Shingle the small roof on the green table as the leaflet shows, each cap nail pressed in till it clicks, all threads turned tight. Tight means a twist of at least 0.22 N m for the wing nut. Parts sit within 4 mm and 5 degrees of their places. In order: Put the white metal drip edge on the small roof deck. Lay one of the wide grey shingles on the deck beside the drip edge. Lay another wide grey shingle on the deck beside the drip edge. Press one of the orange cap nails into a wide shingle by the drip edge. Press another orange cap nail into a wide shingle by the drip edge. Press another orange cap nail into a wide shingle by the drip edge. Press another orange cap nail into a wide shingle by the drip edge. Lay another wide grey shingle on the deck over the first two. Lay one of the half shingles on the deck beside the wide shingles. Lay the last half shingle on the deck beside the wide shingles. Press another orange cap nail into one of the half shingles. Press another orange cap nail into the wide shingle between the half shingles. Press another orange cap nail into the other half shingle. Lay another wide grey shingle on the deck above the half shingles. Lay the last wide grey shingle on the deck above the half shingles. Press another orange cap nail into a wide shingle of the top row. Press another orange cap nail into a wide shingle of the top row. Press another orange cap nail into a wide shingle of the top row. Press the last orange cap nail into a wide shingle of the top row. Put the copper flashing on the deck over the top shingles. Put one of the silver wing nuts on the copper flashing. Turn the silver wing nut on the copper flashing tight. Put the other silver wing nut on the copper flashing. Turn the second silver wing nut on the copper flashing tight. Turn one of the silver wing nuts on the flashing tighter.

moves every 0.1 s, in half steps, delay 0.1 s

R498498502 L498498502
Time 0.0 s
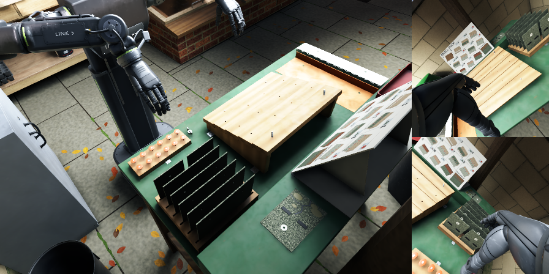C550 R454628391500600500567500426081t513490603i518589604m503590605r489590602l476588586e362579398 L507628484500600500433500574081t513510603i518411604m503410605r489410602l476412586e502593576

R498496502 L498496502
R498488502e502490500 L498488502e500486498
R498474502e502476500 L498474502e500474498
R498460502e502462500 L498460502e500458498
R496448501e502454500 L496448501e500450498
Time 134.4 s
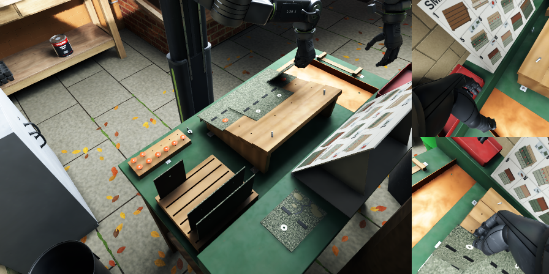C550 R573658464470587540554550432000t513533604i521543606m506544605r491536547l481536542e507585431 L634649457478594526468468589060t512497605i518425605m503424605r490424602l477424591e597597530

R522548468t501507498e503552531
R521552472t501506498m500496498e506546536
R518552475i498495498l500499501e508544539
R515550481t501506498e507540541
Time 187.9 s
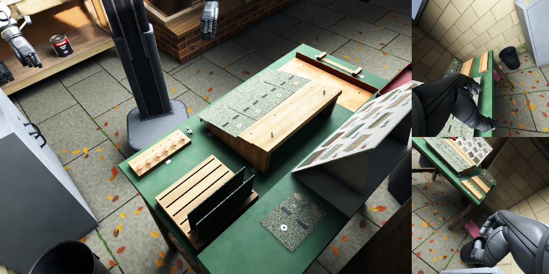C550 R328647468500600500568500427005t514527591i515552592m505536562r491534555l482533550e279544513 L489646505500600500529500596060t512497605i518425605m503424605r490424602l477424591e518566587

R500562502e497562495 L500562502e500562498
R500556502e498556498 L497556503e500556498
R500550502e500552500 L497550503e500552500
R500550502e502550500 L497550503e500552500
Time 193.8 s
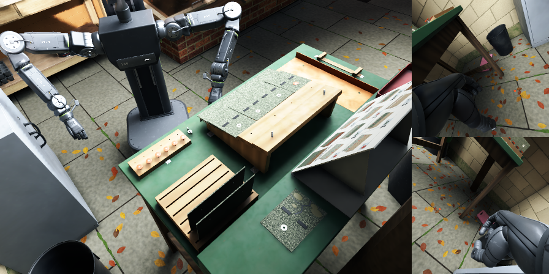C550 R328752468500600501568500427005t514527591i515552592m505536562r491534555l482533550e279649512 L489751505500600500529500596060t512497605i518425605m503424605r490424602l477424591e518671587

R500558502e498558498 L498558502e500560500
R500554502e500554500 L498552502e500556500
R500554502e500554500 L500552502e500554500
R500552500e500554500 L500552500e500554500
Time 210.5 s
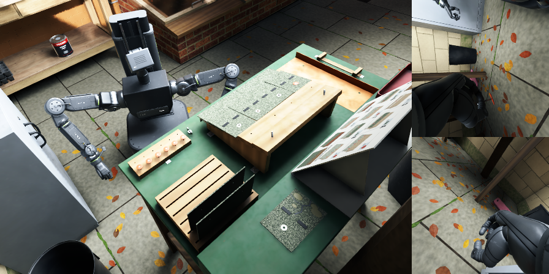C550 R328838468500600500568500427005t514527591i515552592m505536562r491534555l482533550e279734513 L489838505535576446584500554000t515467591i517457592m505463553r491464548l482465544e517754592

R500442500e502444500 L500442500e500444500
R500436500e501438504 L500436500e500438502
R500438500e502440502 L500436502e500440502
R500440500e502442502 L500440500e500442502
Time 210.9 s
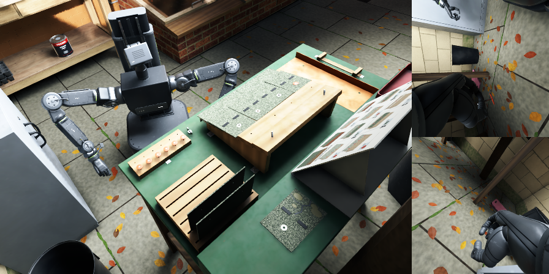C550 R328828468500600500568500427005t514527591i515552592m505536562r491534555l482533550e280724513 L489827505535576446584500554000t515467591i517457592m505463553r491464548l482465544e517745592

R500448502e500448500 L500448500e500450500
R500446502e500448500 L500446500e500448500
R500446502e500446500 L500446500e500448500
R500444500e500446500 L500444500e500446500
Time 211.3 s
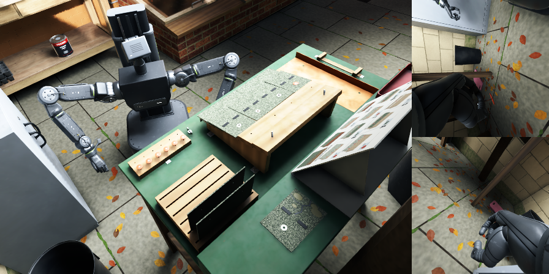C550 R328820468500600500568500427005t514527591i515552592m505536562r491534555l482533550e280714514 L489819505535576446584500554000t515467591i517457592m505463553r491464548l482465544e517735592

R500448500e500448498 L500448500e500448500
R500446500e500448500 L500446502e500446500
R500448500e500448500 L500448502e500448500
R500448502e500450500 L500448502e500448500
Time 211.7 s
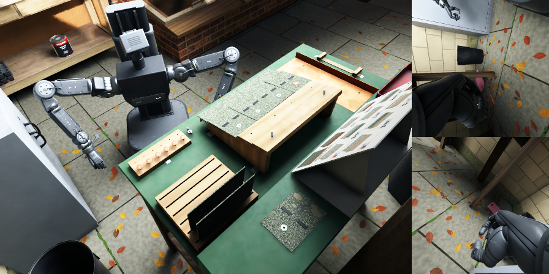C550 R328810468500600500568500427005t514527591i515552592m505536562r491534555l482533550e280706514 L489809505535576446584500554000t515467591i517457592m505463553r491464548l482465544e517726592

R500450502e500450498 L500450500e500450500
R500450502e500450498 L500450500e500450500
R500450500e500450498 L500450500e500450500
R500448500e500450500 L500448502e500450500
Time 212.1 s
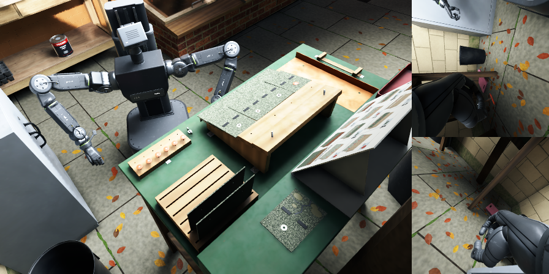C550 R328802468500600500568500427005t514527591i515552592m505536562r491534555l482533550e280697513 L489802505535576446584500554000t515467591i517457592m505463553r491464548l482465544e517718592

R500448500e500450500 L500448502e500450500
R500448502e500450500 L500448502e500450500
R500448502e500450500 L500448500e500450500
R500448502e500450500 L500448500e500450500
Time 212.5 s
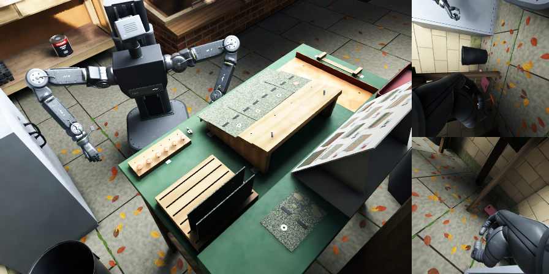C550 R328793468500600500568500427005t514527591i515552592m505536562r491534555l482533550e280688513 L489792505535576446584500554000t515467591i517457592m505463553r491464548l482465544e517709592

R500448500e500450500 L500448500e500450500
R500450500e500450500 L500448502e500450500
R500450500e500450500 L500448502e500450500
R498450502e500450500 L500450502e500450500
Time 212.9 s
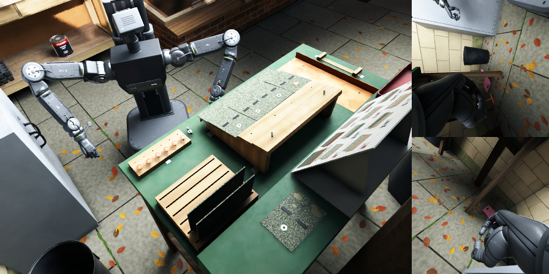C550 R328785468500600500568500427005t514527591i515552592m505536562r491534555l482533550e280680513 L489785505535576446584500554000t515467591i517457592m505463553r491464548l482465544e517701592

R498450502e500450500 L500450500e500452500
R500450502e500450500 L500450500e500452500
R500450500e500452498 L500452500e500452500
R500448500e500450500 L500448502e500450500
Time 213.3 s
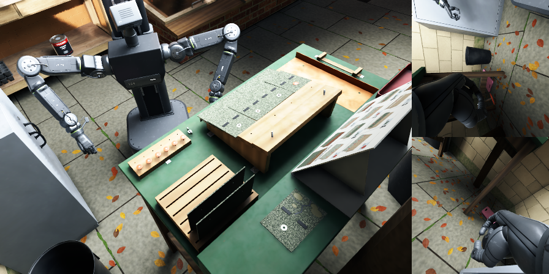C550 R328777468500600500568500427005t514527591i515552592m505536562r491534555l482533550e280672514 L489776505535576446584500554000t515467591i517457592m505463553r491464548l482465544e517693592

R500450500e500450498 L500450502e500450500
R500448502e500450500 L500448502e500450500
R500450502e500450500 L500448500e500450500
R500452502e500452500 L500452500e500452498
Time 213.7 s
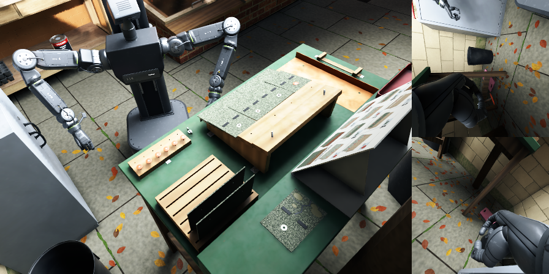C550 R328768468500600500568500427005t514527591i515552592m505536562r491534555l482533550e280663514 L489768505535576446584500554000t515467591i517457592m505463553r491464548l482465544e517684592

R500452502e500454498 L500452502e500454500
R500450500e500452498 L500452502e500452500
R500448500e500450500 L500450502e500450500
R500450502e500452500 L500450502e500450500
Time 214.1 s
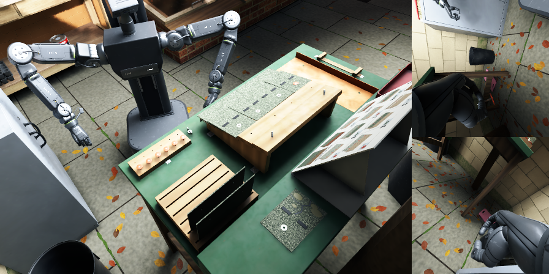C550 R328759468500600500568500427005t514527591i515552592m505536562r491534555l482533550e280655513 L489759505535576446584500554000t515467591i517457592m505463553r491464548l482465544e517676592

R500450502e500452500 L500450500e500450500
R500450502e500452500 L500450502e500450500
R500452500e500452498 L500452502e500452500
R500454500e498456498 L500454502e500454500
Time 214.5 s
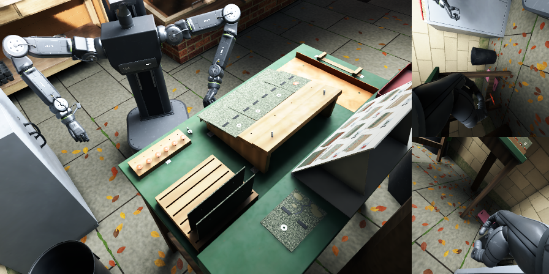C550 R328752468500600500568500427005t514527591i515552592m505536562r491534555l482533550e280647514 L489751505535576446584500554000t515467591i517457592m505463553r491464548l482465544e517668592

R500460502e497460495 L500458500t502495497r500500499l500500499e502460498
R500466502e497466495 L500466500e502466498
R500474502e499474496 L500474502e500474498
R500482500 L500484502
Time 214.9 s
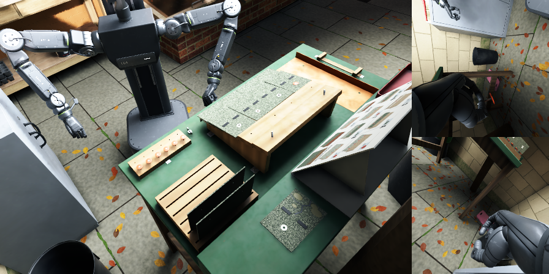C550 R328745468500600500568500427005t514527591i515552592m505536562r491534555l482533550e279641513 L489745505535576446584500554000t515467591i517457592m505463553r492464548l481465543e517662592

hold
R500496502
hold
hold
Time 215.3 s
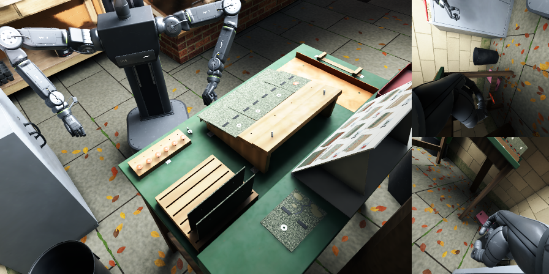C550 R328744468500600500568500427005t514527591i515552592m505536562r491534555l482533550e279640513 L489744505535576446584500554000t515467591i517457592m505463553r492464547l481465543e517661592

hold
R500496502 L500496502
R500490500e500492498 L500490502e500492500
R500484500e500484498 L500484502e500484500
R500474500e500476498 L500476502e500476500
R500468502e500468500 L500468502e500470500
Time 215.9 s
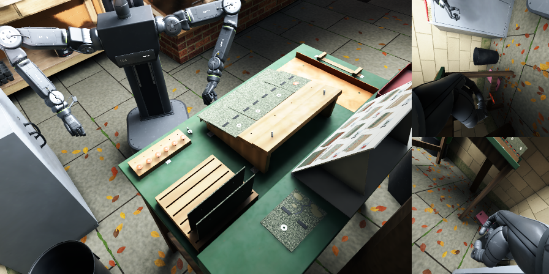C550 R328742468500600500568500427005t514527591i515552592m505536562r491534555l482533550e279637513 L489742505535576446584500554000t515467591i517457592m505463553r492464547l481465543e517658592

R500458502e500460500 L500458502e500460500
R500452502e500452500 L500450502e500452500
R498444502e500446502 L500444500e500446500
R498438502e502440502 L500438500e500440500
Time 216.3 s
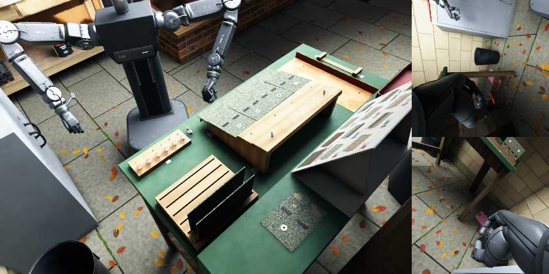C550 R328735468500600500568500427005t514527591i515552592m505536562r491534555l482533550e279630513 L489735505535576446584500554000t515467591i517457592m505463553r492464547l481465543e517651592

R500436502e502438502 L500436502e500438500
R500436502e502438502 L500436502e500438502
R500442502e502442500 L500440502e500442500
R500444502e502446500 L500444500e500446500
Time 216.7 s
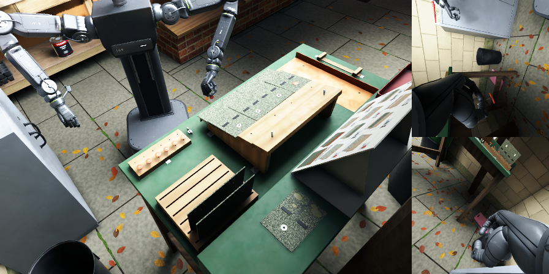C550 R328725468500600500568500427005t514527591i515552592m505536562r491534555l482533550e280619513 L489724505535576446584500554000t515467591i517457592m505463553r492464547l481465543e517640592

R500450502e500450498 L500450502e500450500
R500448500e500450498 L500450502e500450500
R500446500e500448500 L500446502e500448500
R500446502e500448500 L500446502e500448500
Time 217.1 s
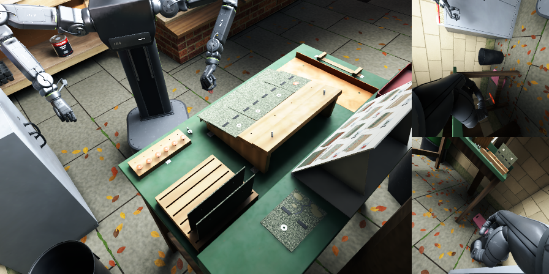C550 R328716468500600500568500427005t514527591i515552592m505536562r491534555l482533550e280611513 L489716505535576446584500554000t515467591i517457592m505463553r492464547l481465543e517632592

R500446502e500446500 L500446502e500446500
R500448502e500448500 L500448502e500448500
R500448502e500450500 L500448500e500450500
R498448502e500450500 L500448502e500450500
